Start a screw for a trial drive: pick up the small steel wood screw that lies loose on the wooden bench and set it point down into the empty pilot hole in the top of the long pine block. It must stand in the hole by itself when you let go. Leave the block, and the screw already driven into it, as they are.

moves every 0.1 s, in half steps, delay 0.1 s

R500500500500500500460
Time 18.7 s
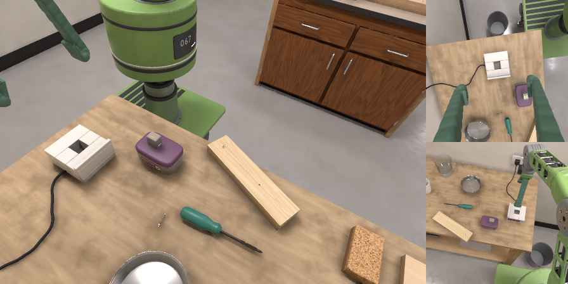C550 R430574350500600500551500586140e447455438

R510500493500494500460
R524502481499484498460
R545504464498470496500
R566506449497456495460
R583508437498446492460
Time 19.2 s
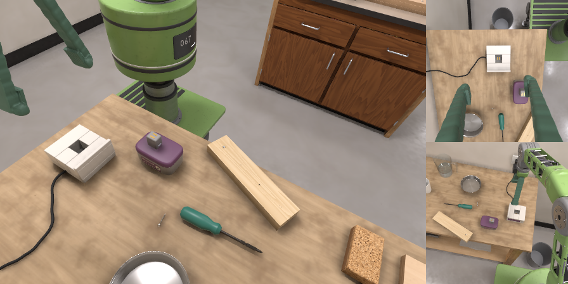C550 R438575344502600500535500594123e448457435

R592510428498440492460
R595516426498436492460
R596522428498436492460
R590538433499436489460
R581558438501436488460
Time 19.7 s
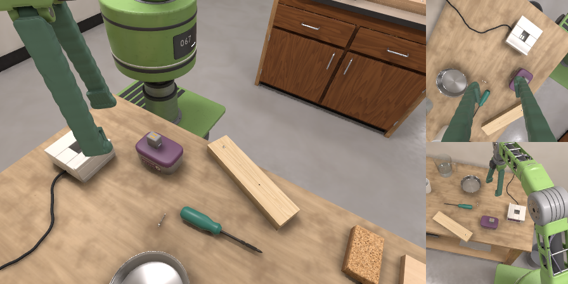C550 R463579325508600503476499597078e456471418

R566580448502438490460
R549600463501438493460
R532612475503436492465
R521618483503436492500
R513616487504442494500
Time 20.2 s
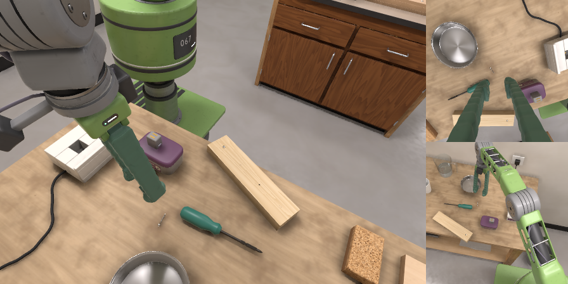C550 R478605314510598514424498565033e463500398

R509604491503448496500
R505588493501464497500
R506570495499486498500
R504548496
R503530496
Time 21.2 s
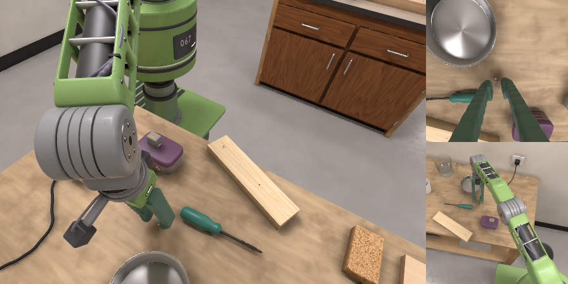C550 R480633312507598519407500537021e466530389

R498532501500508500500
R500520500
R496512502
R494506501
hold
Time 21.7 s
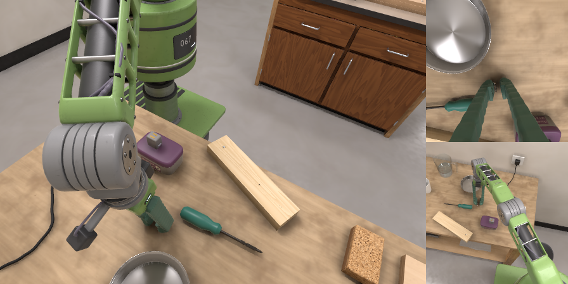C550 R479639312508598519409500541016e466533389

hold
R505500497
R510500497
R508502498
hold
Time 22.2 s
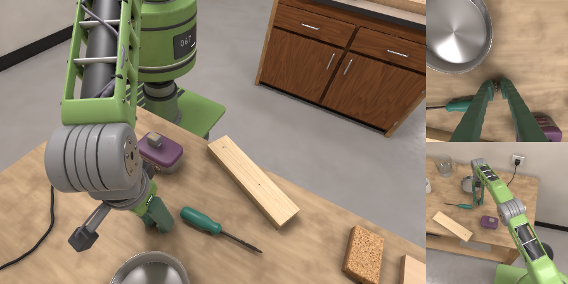C550 R480639312508598519409500541016e466534389

R500502500
R500504500
R502504499
hold
hold
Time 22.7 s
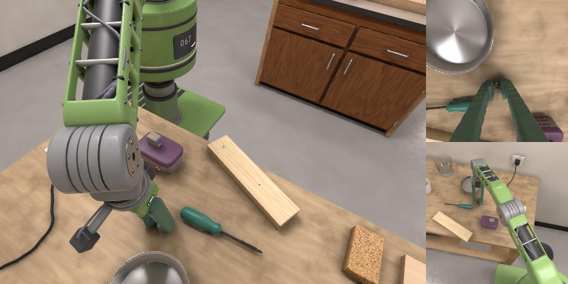C550 R480640312508598519409500541015e466535389

R500502500500502500485
hold
hold
hold
hold
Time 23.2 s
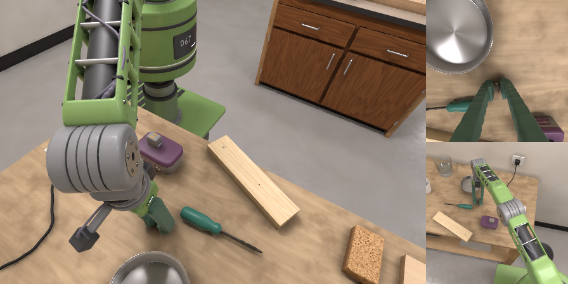C550 R481640312508598519409500541012e466534389

hold
hold
R500502500
hold
hold
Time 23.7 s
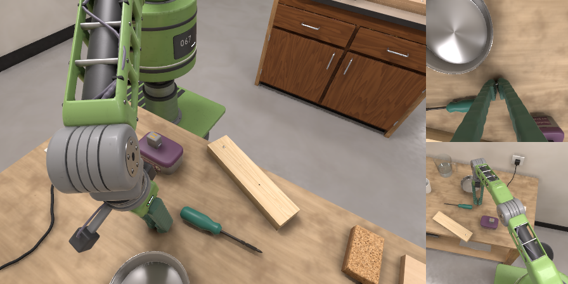C550 R480640312508598519409500541003e466535389

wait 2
R500496500
R500488500
R500478500
R500474500
R500478500
R500486500
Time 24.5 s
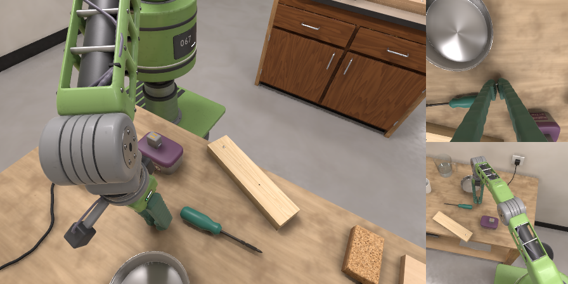C550 R480635312508598519409500541003e466531389

R500492500
hold
hold
hold
R505488502500504509500
R512474505498508519500
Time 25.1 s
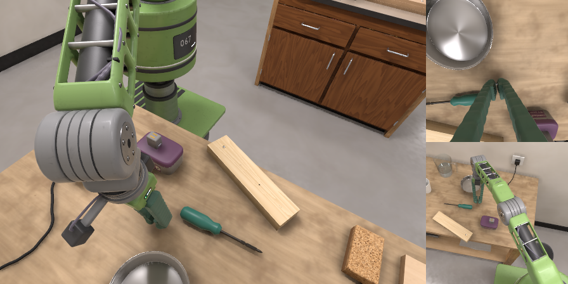C550 R480634312508598519409500541003e466531389

R526454512494514534500
R536442518492520546500
R552446524484520554500
R566462530481518556500
R574474533476516554500
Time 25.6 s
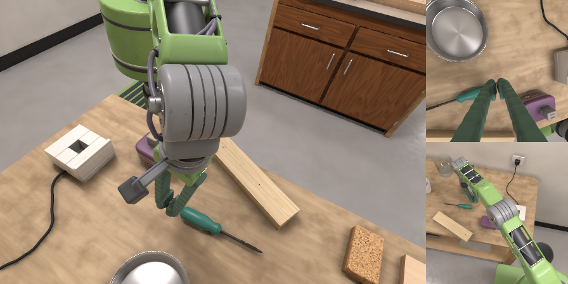C550 R489622315478597513421475555003e483517395

R574486533469512551500
R576492532462508545500
R576496532459504543500
R576498532454500538500
R575500530450496534500
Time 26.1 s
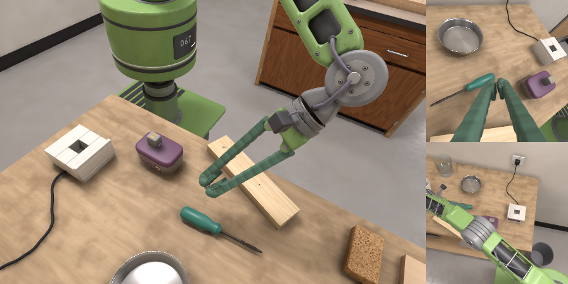C550 R508618323440580492441463572003e513518408

R575502530447490528500
R574504528446486522500
R571508527450482516500
R565512524454480511500
R553514521462482505500
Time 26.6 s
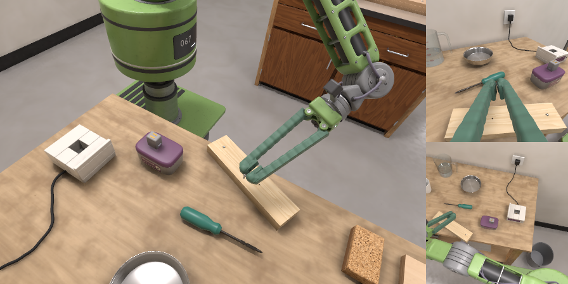C550 R531618332425544451441489580003e534526424

R541514515470484503500
R527510509481488503500
R514504506489492501500
R506502504
hold
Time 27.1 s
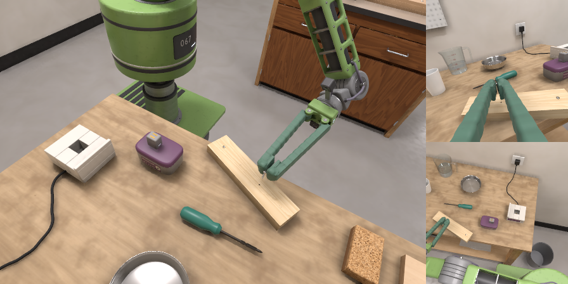C550 R541621336431526432431505572003e542532432

hold
hold
hold
R497500499
hold
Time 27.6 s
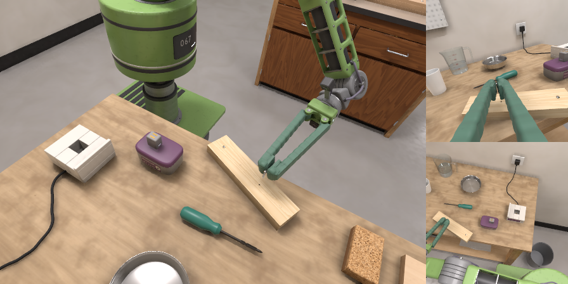C550 R541621336431527432431505572003e542532432

hold
hold
R500512500
R500522500
R500526500
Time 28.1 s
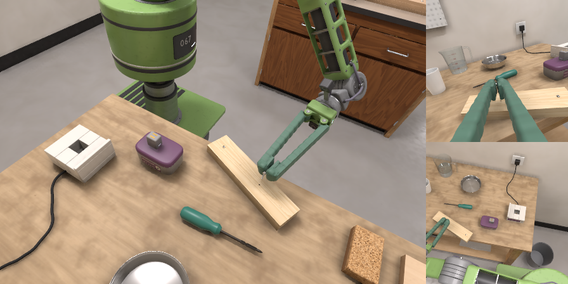C550 R541623336431527433431505572002e542533432

R500524500
R500518500
R500510500
R500504500
hold
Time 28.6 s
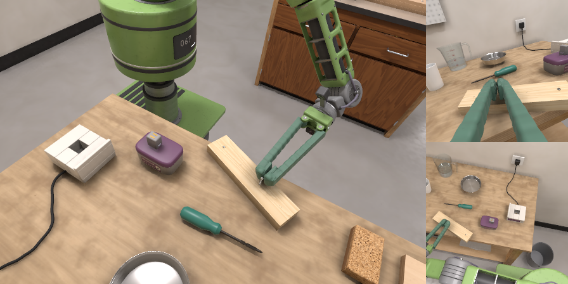C550 R541628336431526432431505572001e542538432

hold
hold
hold
R503500501
hold
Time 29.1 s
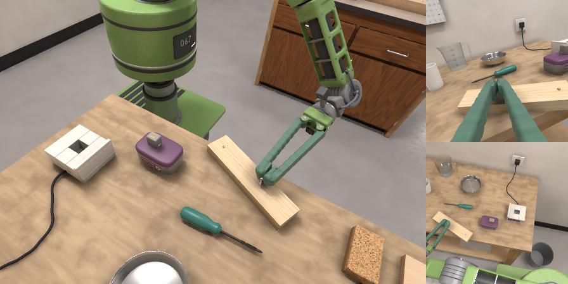C550 R541628336431527432431505572000e542538432

hold
hold
hold
hold
hold
hold
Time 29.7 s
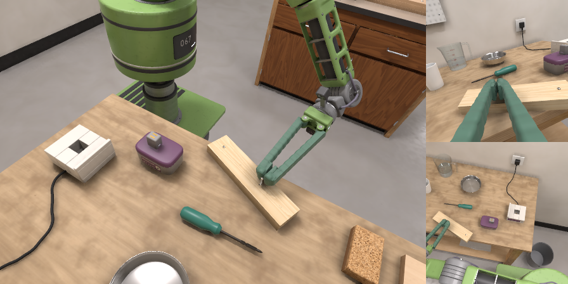C550 R541628336431527432431505572000e542538432

hold
R500500500500500500508
hold
hold
hold
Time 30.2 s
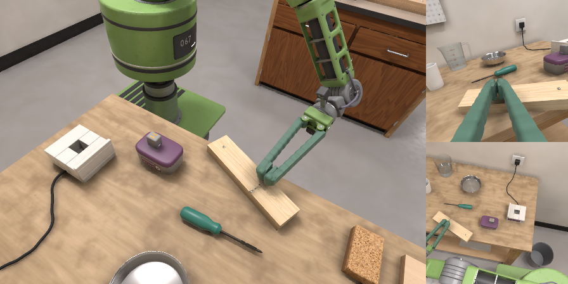C550 R541628336431527432431505572000e542538432

hold
hold
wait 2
R500498500507504496514
R497496499516510492500
R495494498528516484500
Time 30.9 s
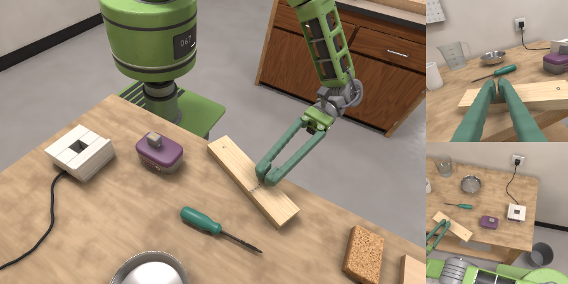C550 R541628336431529434432505573006e542538431

R497492499539518476500
R497490499548516470500
R496490497550514466500
R494490496550510462500
R493492495549508458500
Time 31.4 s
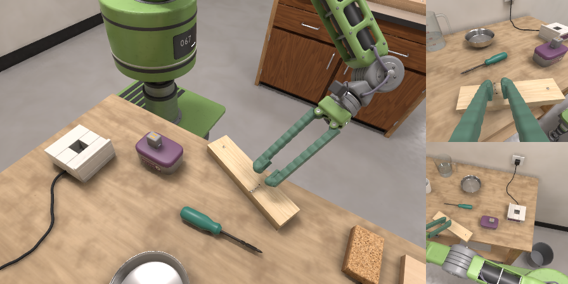C550 R540626335434564461443490581020e533524423

R492496493546504453500
R491500491542502450500
R489502492539500447500
R491502491533498446500
R490502489527498446500
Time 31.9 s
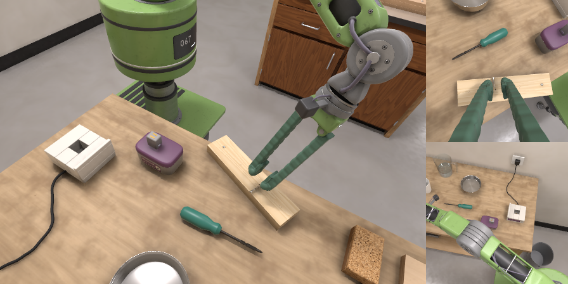C550 R538625333470595496438483577020e513510411

R491504491522498449500
R494504492515500457500
R495502494511500468500
R493502495506500481500
R492504493502502490500
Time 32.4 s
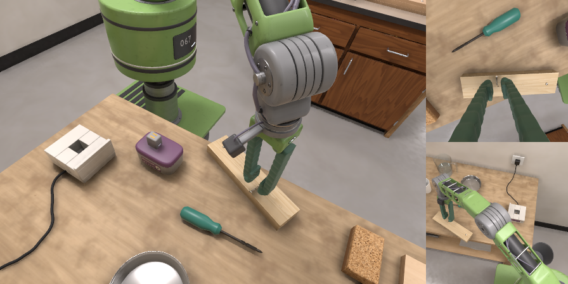C550 R536625331511598513432498574020e494506402

R494502496
hold
hold
R500502500
hold
hold
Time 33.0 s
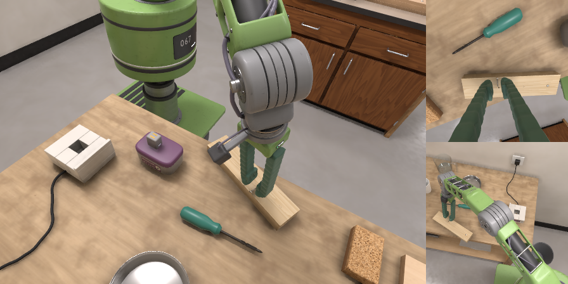C550 R535625330516598514433500574020e491506401

R501516484500506500496
R501530470500512500500
R502532477500510500500
R504524489
R505512497498502501500
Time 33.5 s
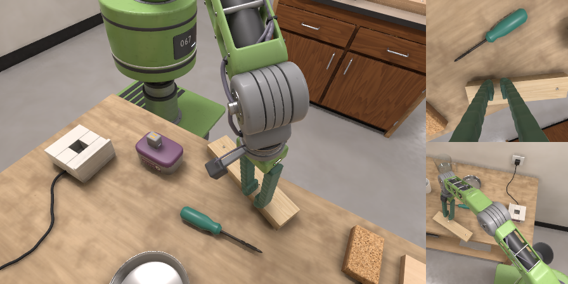C550 R535631325516598514438499578016e491514399

R505506502
R508506503
R509506505
R507506505
R505506506
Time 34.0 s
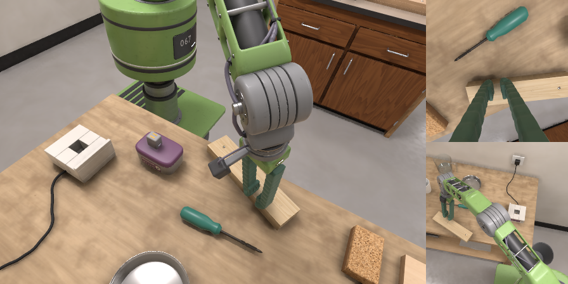C550 R536631325516598513438499579016e492515398

hold
R501506506
R495504509
R492504515
R493502517
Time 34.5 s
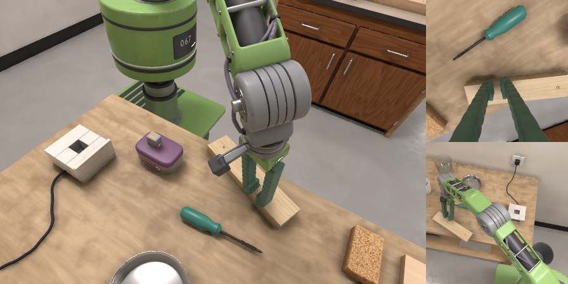C550 R536631327516598513438500579016e492513399

R495500518
R500500513
R503500510
hold
R501500502
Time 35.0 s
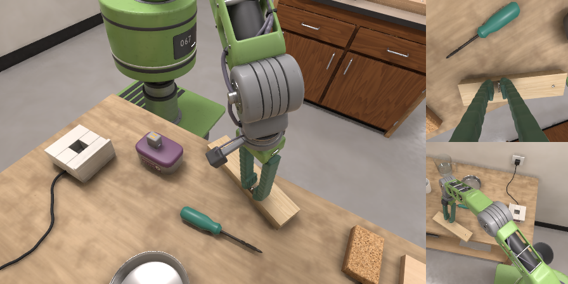C550 R536631330516598513438500579016e492508401

hold
hold
R499500503500512500500
R496502506500522500500
R496502504500516500500
R498504501
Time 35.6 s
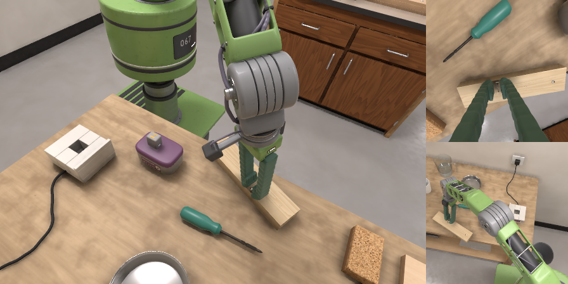C550 R535632331517598511446500584016e491505402

R500506500
R500506500
R500504500
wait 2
R500504500500500500492
R500504500500500500492
R500504500500500500492
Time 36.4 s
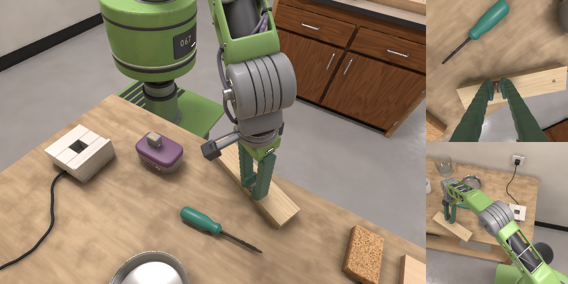C550 R535632331517598511447500585016e491505402

hold
R500504500500500500495
R500504500500500500494
hold
hold
hold
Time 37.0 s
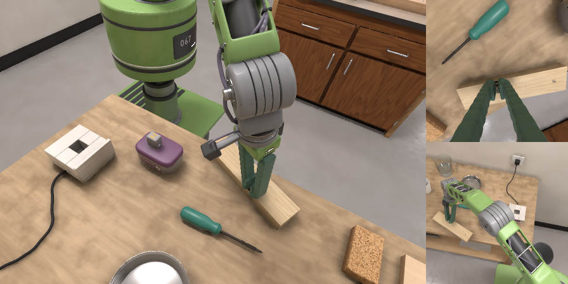C550 R535632331517598511447500585006e491505402

hold
hold
hold
hold
hold
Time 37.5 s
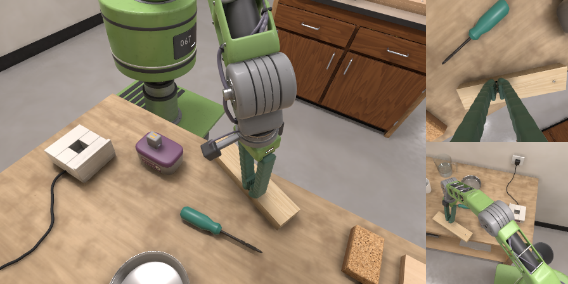C550 R535632331517598511447500585003e491505402

R500498500
R500492500
R502482499493498508500
R503476501484496521500
R504476504474494537500
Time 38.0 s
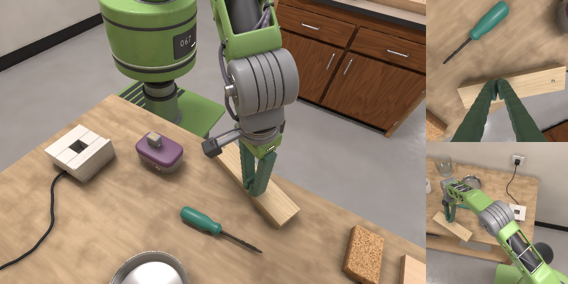C550 R535631331515598509447501585000e492503403

R504480504467494545500
R505486502476496532500
R503494501490498512500
hold
R500500500
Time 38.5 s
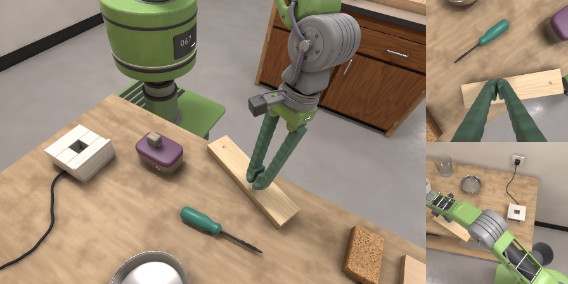C550 R536626332489599489443503582000e504495413

R501500502500500500520
hold
hold
hold
hold
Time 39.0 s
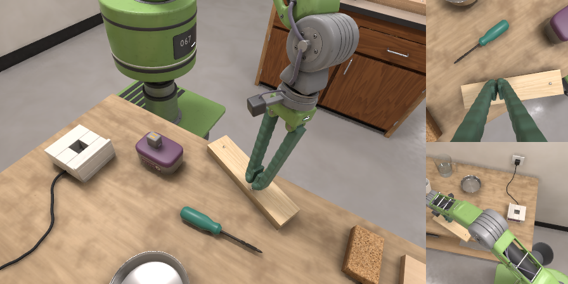C550 R536626332489599489443503582002e504495413

hold
hold
hold
R500506500508500489496
R499514498517500476500
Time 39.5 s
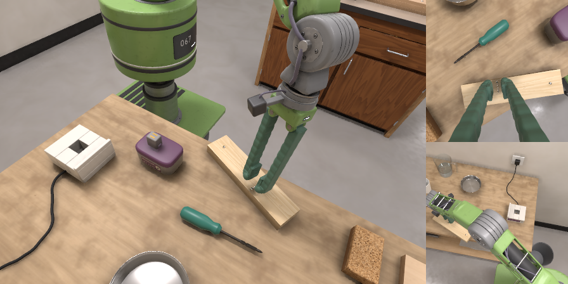C550 R536626332489599489443503582020e504495413

R496520497526498467500
R497520499531498463500
R502516499522498472500
R502512499511500486500
R501506502504500496500
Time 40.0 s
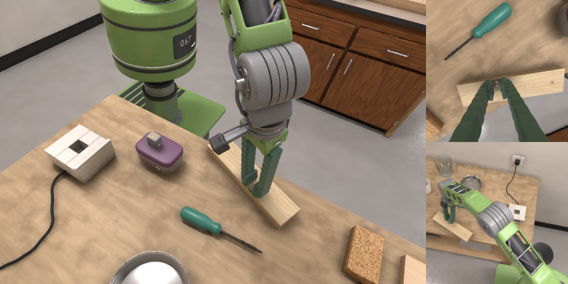C550 R536631332515598510442500582016e493503403

R500506500
R499506498
R500504500
R500502500
hold
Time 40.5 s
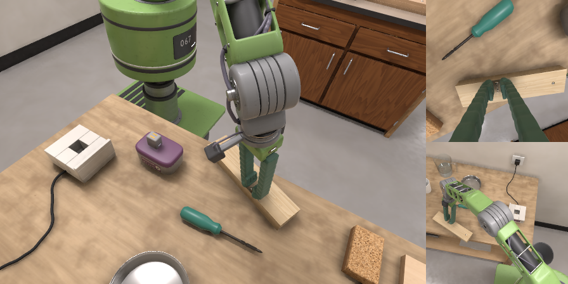C550 R536632332517598512442500582016e492506402

hold
R500500500
R499498498
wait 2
R500502500
R500504500
hold
